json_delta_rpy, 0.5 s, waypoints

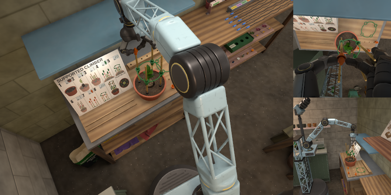R 831 -30 1262, -6 -2 -100, 10 -99 2, 20, tips 0 -25 157, 30 96 176, 0 19 159, -30 95 176. Base. Camera 209 182 2051, 40 -16 -90, -44 -90 -3

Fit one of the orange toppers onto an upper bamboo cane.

{"arm": {"position": {"x": -0.4, "y": -0.5, "z": 0.0}, "rotation": {"roll": -0.1, "pitch": 0.4, "yaw": 0.0}, "grip": 0.15, "thumb": {"thumb_x": 0.0, "thumb_y": -2.1, "thumb_z": 0.0}, "index": {"index_x": 0.0, "index_y": -0.5, "index_z": -0.4}, "middle": {"middle_x": 0.0, "middle_y": 1.0, "middle_z": -0.1}, "ring": {"ring_x": 0.0, "ring_y": 0.4, "ring_z": -0.2}}, "base": {"forward": -0.2, "left": 0.0, "turn_left": 0.0}}
